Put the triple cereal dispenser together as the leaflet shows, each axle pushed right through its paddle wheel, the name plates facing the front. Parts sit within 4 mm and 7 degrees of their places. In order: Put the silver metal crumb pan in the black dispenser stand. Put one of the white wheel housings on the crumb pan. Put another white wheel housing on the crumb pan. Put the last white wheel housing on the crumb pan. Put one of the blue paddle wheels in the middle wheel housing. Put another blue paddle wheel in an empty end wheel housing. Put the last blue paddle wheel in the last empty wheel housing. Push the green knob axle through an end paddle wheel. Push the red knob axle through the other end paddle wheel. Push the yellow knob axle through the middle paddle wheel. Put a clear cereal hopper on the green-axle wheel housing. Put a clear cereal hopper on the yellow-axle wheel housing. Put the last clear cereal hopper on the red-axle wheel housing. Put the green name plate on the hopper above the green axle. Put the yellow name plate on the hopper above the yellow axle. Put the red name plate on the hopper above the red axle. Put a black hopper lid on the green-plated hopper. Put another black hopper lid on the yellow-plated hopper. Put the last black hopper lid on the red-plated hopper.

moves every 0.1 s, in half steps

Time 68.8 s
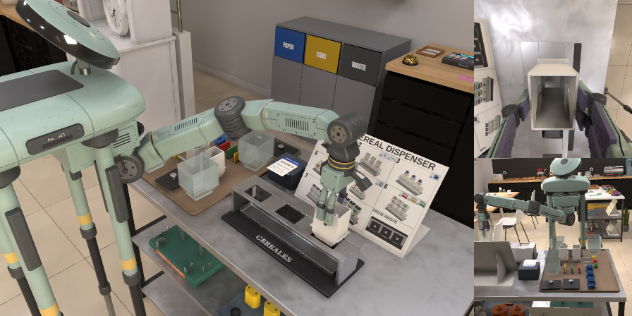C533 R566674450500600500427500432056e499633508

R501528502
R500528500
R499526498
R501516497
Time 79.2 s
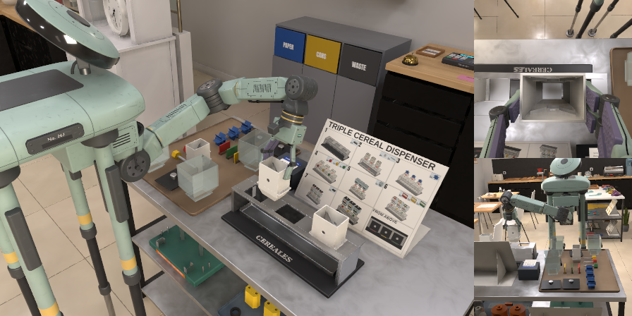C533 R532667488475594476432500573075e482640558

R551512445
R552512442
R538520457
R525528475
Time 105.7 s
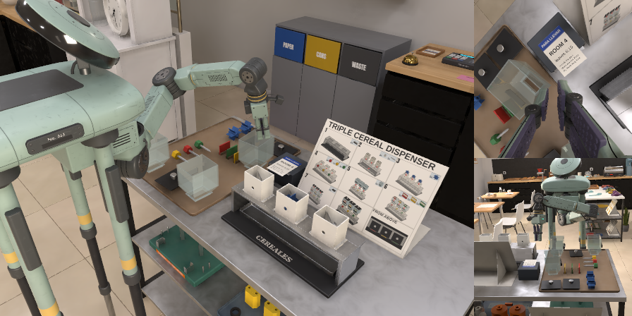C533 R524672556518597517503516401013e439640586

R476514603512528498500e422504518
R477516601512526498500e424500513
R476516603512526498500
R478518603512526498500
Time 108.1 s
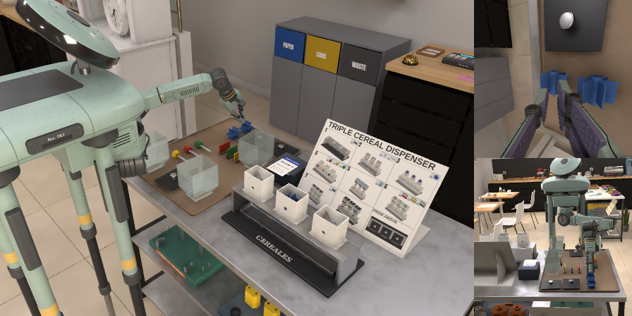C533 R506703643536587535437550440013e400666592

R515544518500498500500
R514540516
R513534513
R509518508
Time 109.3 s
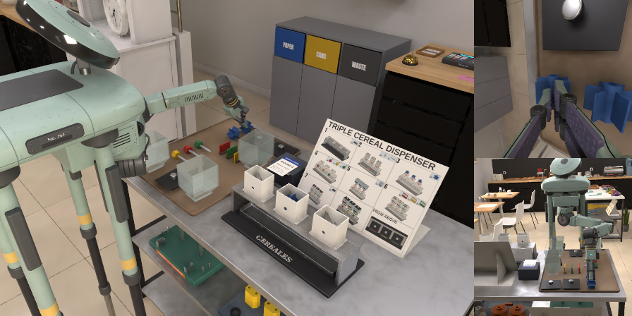C533 R509711646536587535438550440002e403671593

hold
hold
R502476493e500492500
R504450486e504482501
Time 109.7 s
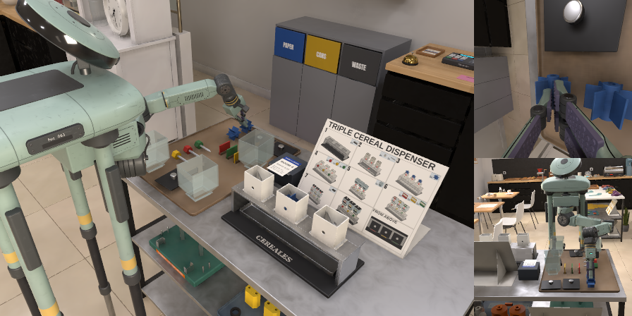C533 R509708645536587535438550440002e403670593

R509428470
R513420451
R520418434
R522424427
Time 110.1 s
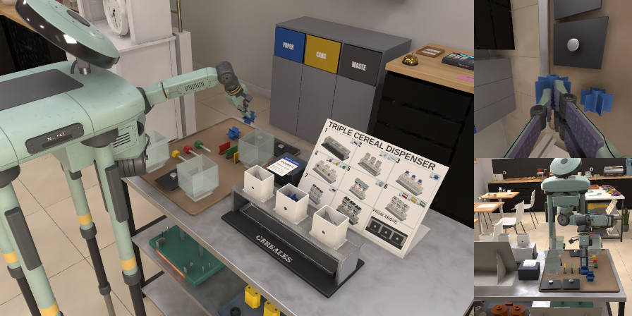C533 R513691634536586535438550440002e405662593

R524432420
R524440416
R527446411
R527450411
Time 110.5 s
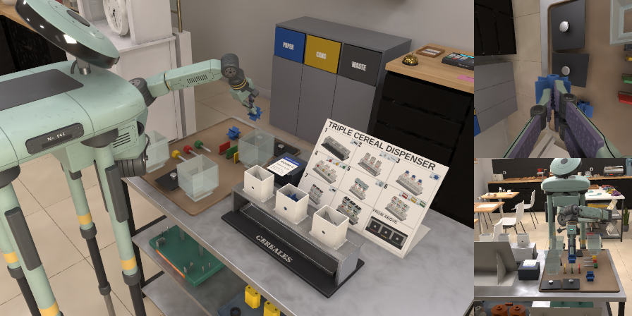C533 R518678615536586535438550440002e408652592

R529454406496494499500
R529458404491488499500
R527464404487482500500e554470492
R528464402483478499500e560472490
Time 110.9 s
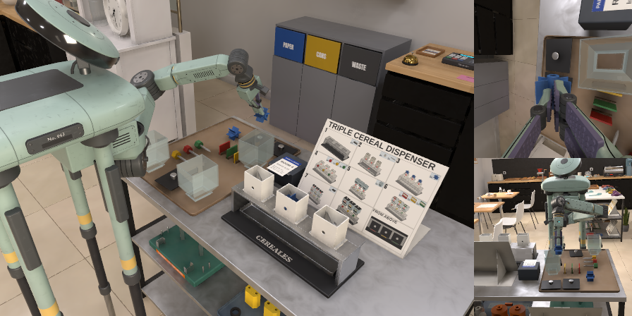C533 R524669594533588533445546430002e418644590

R529468404482474498500e561466486
R530470401484474497500
R530474401485474499500
R528476402485474499500
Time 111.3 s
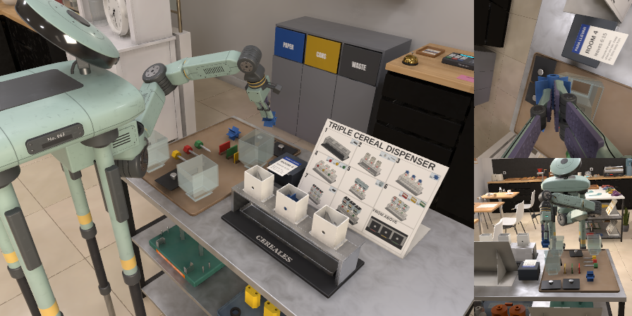C533 R530663573529592528462538416002e431637586

R529478397485474499500
R529480397485474501500
R529480399485472501500
R530482397485472501500
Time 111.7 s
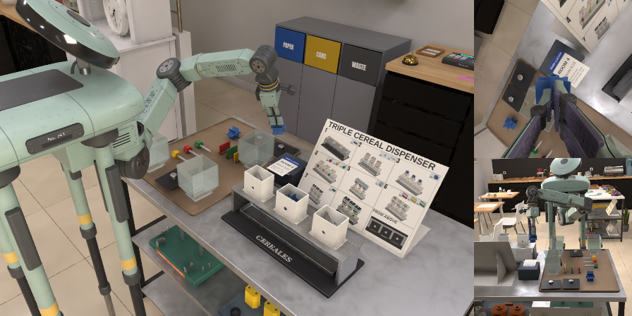C533 R537658551523594524480528406002e446629579

R529484399485474501500
R530486395485474501500
R529488397487472500500e566484450
R529488397487472500500
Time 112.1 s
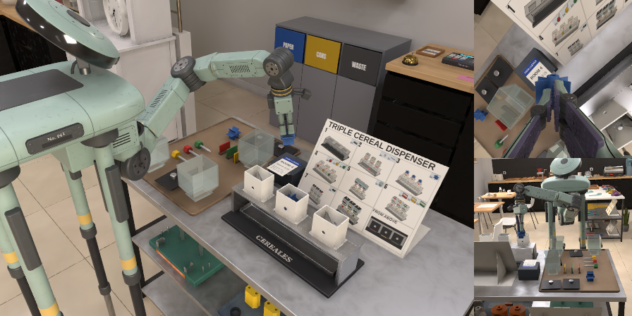C533 R543655528518597518500519402002e460624569

R529490397488472502500
R529492397488472502500
R530494397488472502500
R529496397490472501500
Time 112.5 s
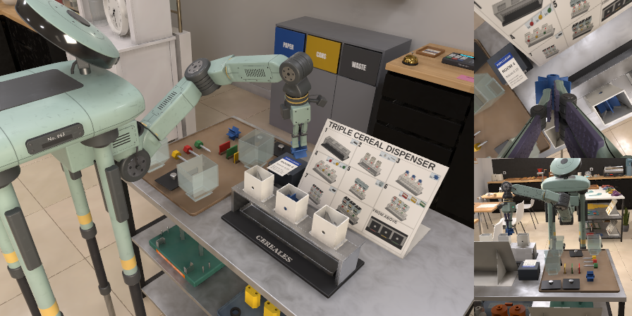C533 R550654505512598513521510403002e474621554

R529498397490472501500
R529498397490472501500
R530502395489472504500
R530504397491472503500
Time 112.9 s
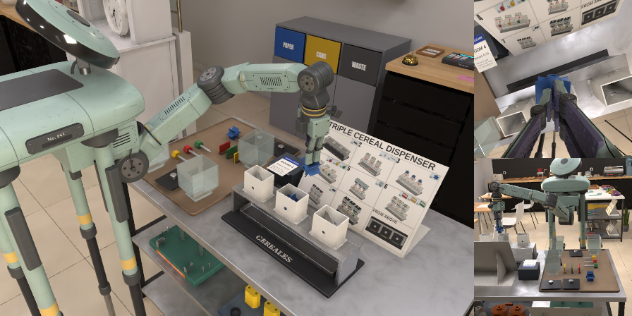C533 R556654483507599508541504409002e485620537

R530508397491472503500
R529510397491472503500
R528516402493472504500
R527522406493474504500
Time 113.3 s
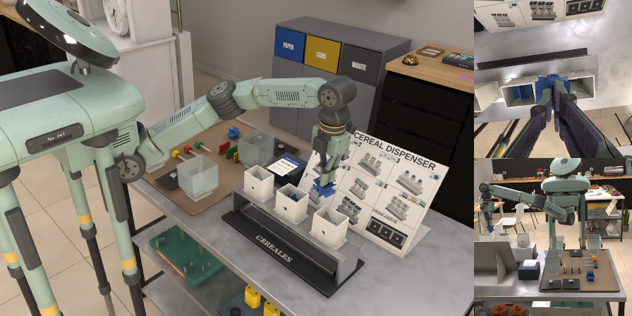C533 R562656461502600503560501420002e494624516

R523526418493478504500
R518522441494482502500
R511512471
R504504492
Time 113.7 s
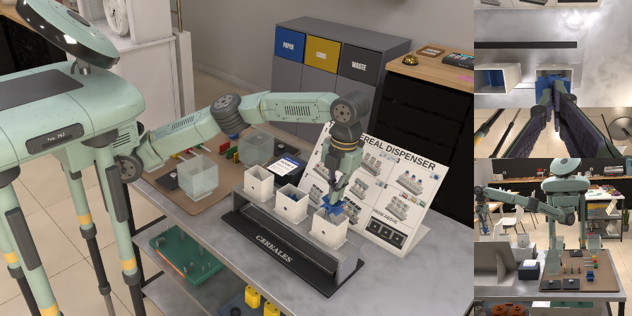C533 R565660450500600500568500426002e497628502

hold
R501500502500500500500
hold
R500504500
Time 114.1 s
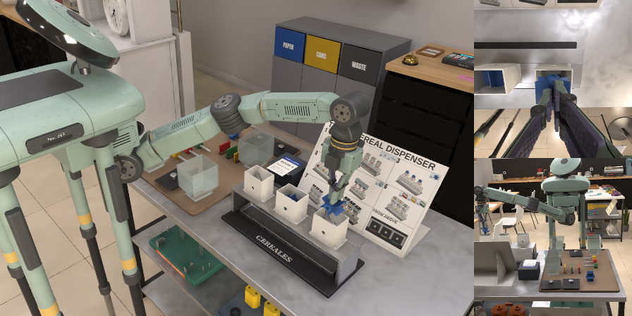C533 R565660450500600500568500426002e497628502

R498516501500498500500
R499528503
R501528502
R500524500
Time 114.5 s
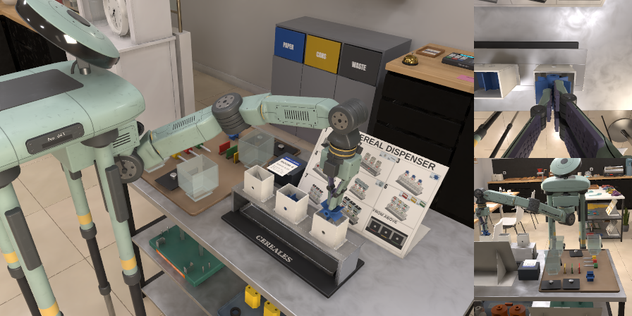C533 R565666450500600500568500427002e498630505

R500520500
R500518500
hold
hold
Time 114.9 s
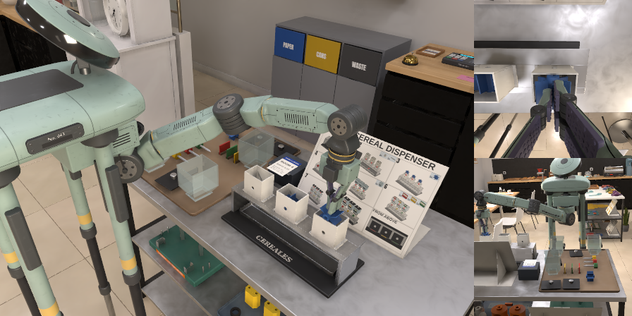C533 R565668450500600500568500427002e499631507

R500500500
hold
R500502500
R500514500502500499500
R500530500
R500538500
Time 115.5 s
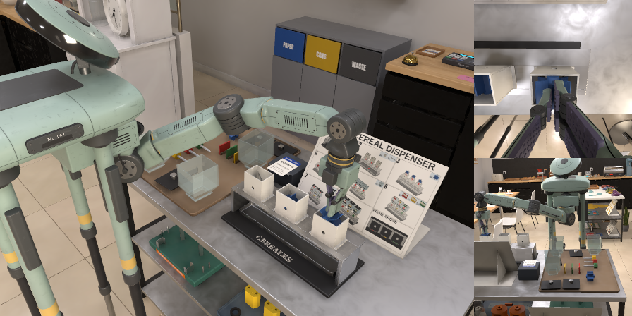C533 R565672450501600501568500427002e499632508

R501536502
R500536500
R500534500
R500520500
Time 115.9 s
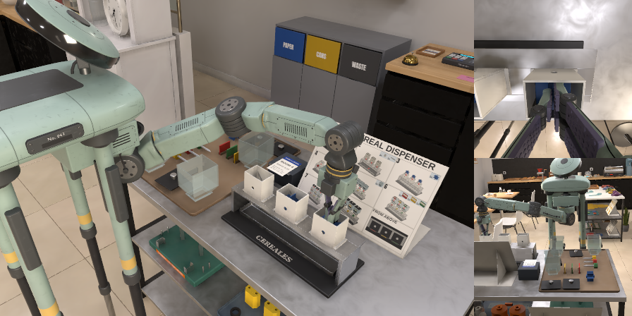C533 R565680450501600501568500427002e500635511

hold
R498500501
hold
R498500501501500502510
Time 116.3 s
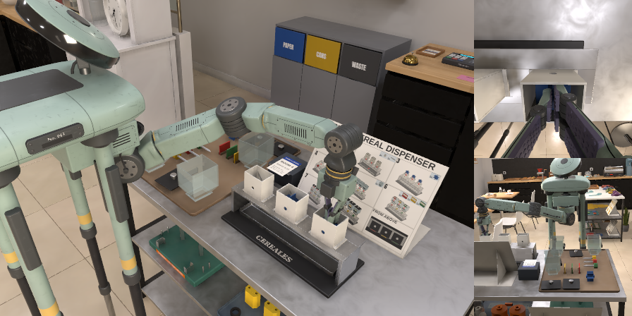C533 R565681450501600501568500427002e500635511

R498500501501500502507
hold
hold
hold
hold
